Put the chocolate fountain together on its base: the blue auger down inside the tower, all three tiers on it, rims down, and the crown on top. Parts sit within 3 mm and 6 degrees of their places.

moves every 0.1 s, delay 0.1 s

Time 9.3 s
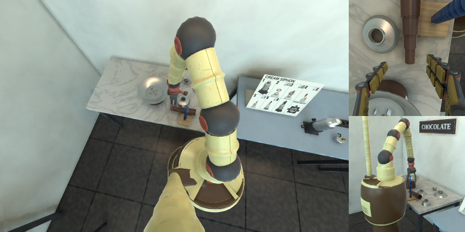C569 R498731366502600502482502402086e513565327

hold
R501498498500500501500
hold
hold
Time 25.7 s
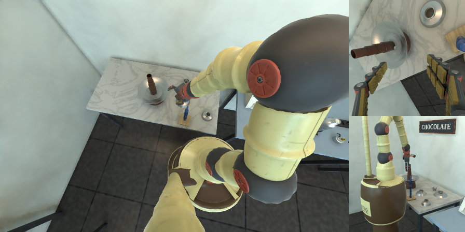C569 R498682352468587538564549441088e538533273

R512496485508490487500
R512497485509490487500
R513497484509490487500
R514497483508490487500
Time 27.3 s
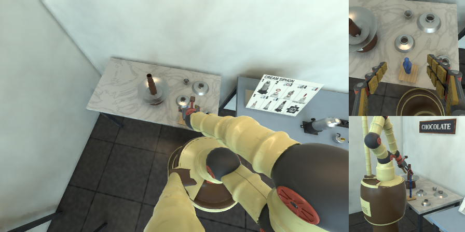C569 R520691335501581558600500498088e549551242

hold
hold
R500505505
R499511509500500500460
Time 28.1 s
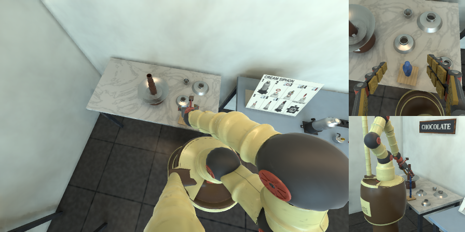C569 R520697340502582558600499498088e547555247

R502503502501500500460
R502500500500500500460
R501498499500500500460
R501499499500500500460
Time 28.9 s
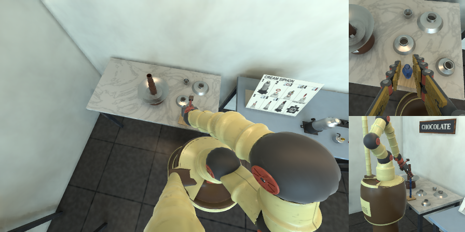C569 R520700342502581558600499498021e546558248

hold
hold
hold
hold
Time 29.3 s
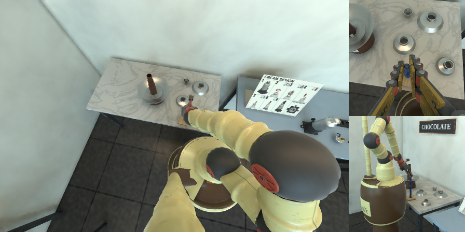C569 R520700341502582558600499498011e546558248

hold
hold
R501487499
R500474500
R497465503
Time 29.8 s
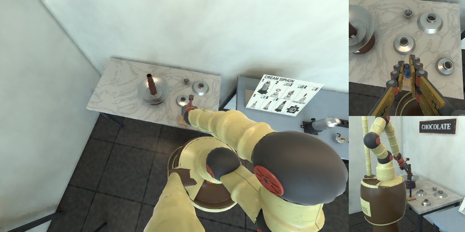C569 R520696341502581558600499498010e546556248

R492461507
R485457513500498500500
R478455519500497500500
R474454522500497500500
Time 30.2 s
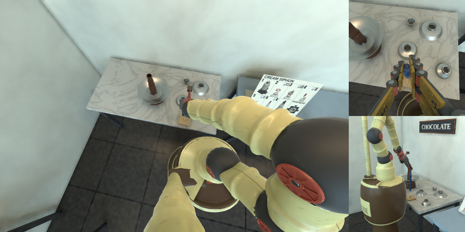C569 R515679346501582558600499500010e545543249

R472455523
R471456524501498500500
R471456524
R471456524501499501500
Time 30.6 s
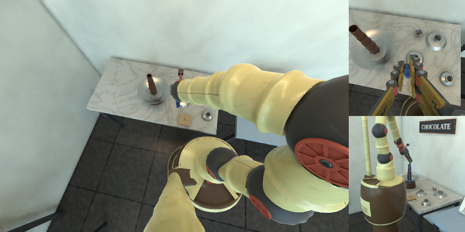C569 R503661356500582558600499503010e542529254

R471456524500499501500e495494505
R471457524
R471457524
R471458524
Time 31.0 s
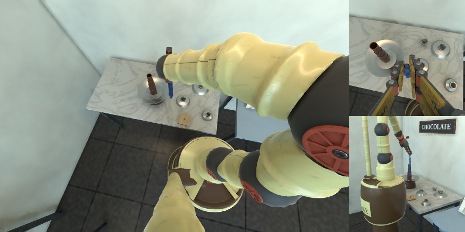C569 R490642366499582557600499503010e540525256

R470459525
R470460525
R469461526
R468463527
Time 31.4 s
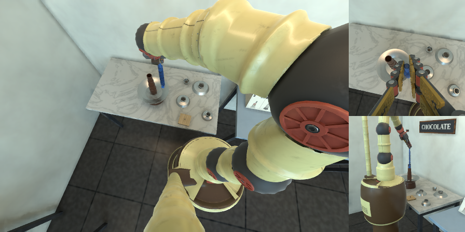C569 R476625377499582557600499503010e536524261

R467466528
R466474528
R466484528501499501500
R472498524
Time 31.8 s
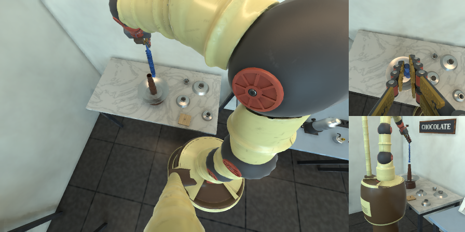C569 R461613390499582557600499503010e528526271

R479508518
R490514509
R498514501
R502508498
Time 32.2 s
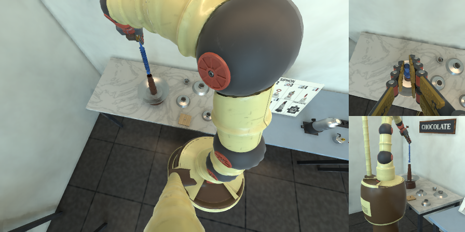C569 R453618397498582558600500504010e520530279

hold
hold
hold
hold
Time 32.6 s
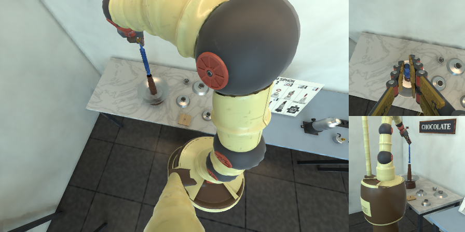C569 R453619397498582558600500504010e519530280

R501498498
hold
hold
hold
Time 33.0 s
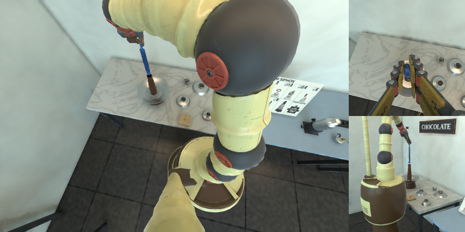C569 R453619397498582558600500504010e520530280

hold
R501502500
R502506500
R502508499
R502507498
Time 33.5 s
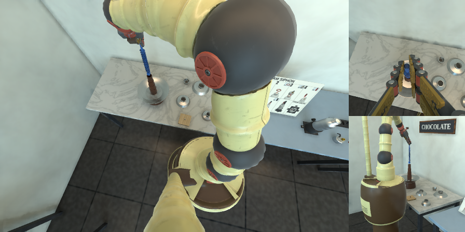C569 R453621397498582558600500504010e519531281

R502506498
R501506498
R501509499
R501512499
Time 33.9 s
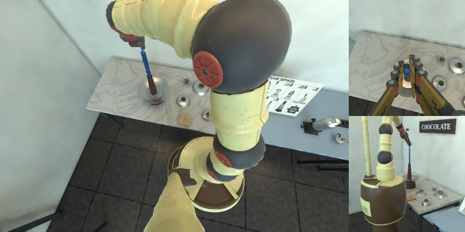C569 R453625397498582558600500504010e518531281

R502513499
R502515498
R502521498
R501527498501499500500
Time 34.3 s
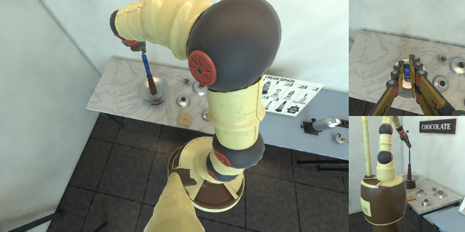C569 R453632397498582558600500504010e516533284

R501536499
R501544499500499500500
R501549499
R502549499500499500500
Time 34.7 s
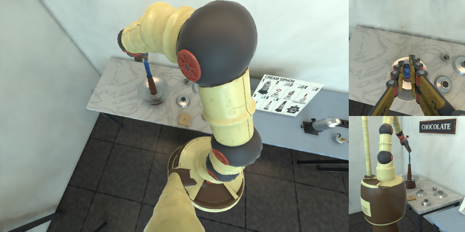C569 R453650397497581558600499505010e511538290

R502546498
R502541498
R502531497
R502521497
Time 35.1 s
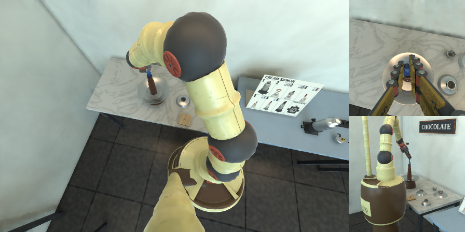C569 R453668397497581558600499506010e507544295

R501512499
R501510499
R502511499
R502510499
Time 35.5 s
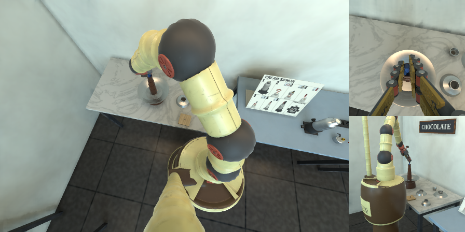C569 R453676397497581558600499506010e505548298

R502505498
R501500498
hold
hold
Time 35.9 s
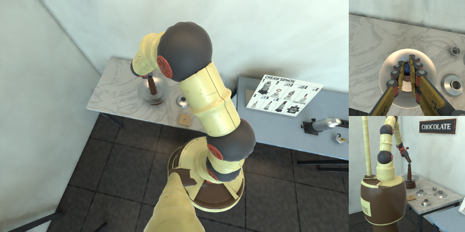C569 R453680397497581558600500506010e504550299

R501498499500500500521
hold
hold
hold
hold
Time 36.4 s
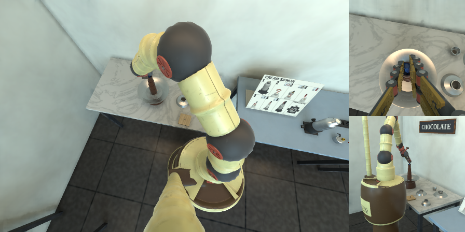C569 R453680397497581558600500506014e504550299

hold
hold
hold
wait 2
R502489492500500500540
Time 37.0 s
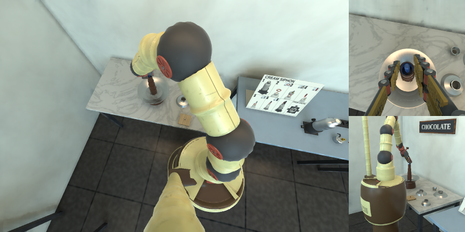C569 R453680397497581558600500506031e504550299

R504481486500500500540
R512480482500500500540
R523487481500501500540
R536496484500504500540
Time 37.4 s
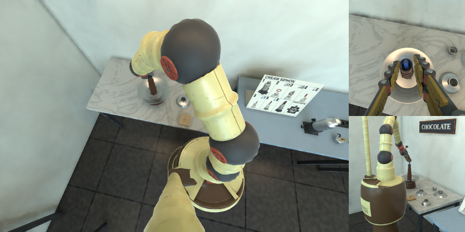C569 R455674392497581558600500506033e508545294

R545505488500506500540
R550515494500506500540e512501504
R550521500501507500540e509506511
R549526505501508499540
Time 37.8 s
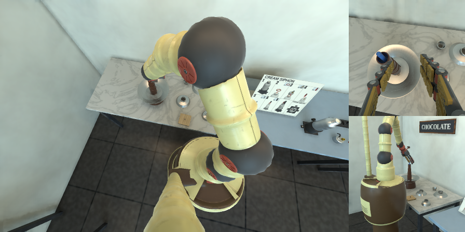C569 R472676388500581559600500499064e515542291

R547529508500508499540
R545529512501508499534
R544531513501507500500
R543532514501507500500
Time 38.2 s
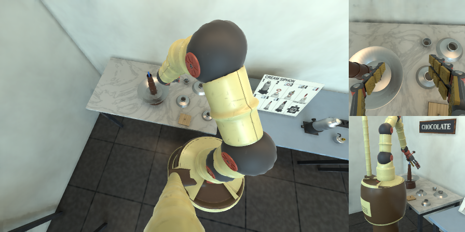C569 R493689392507581558599499488100e519548297

R543532514501507499500
R542532515502507499500
R542532516502507500500
R543532515502507500500
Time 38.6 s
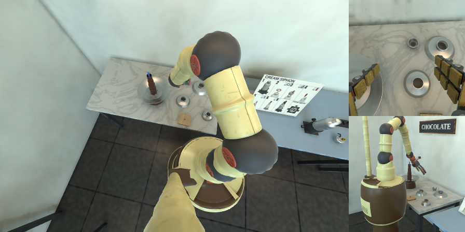C569 R511704398514580558598499478116e523560306

R543531515501507499500
R543531514501507499500
R543531514502507499500
R544531513502507500500
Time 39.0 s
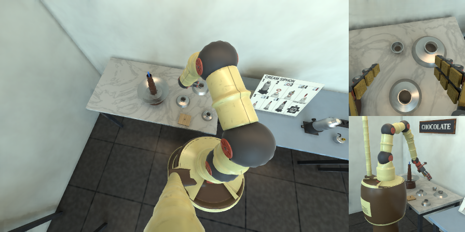C569 R529718405520580557595499468116e529572315

R544531514501507500500
R543532515501507499500
R540534516501506499500
R533534517501505499500
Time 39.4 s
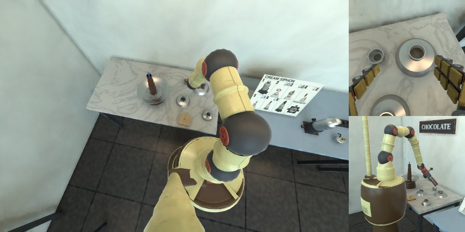C569 R547733412526579555591499459116e536586323

R526531519502504499500
R516524516
R509516511
R504506505
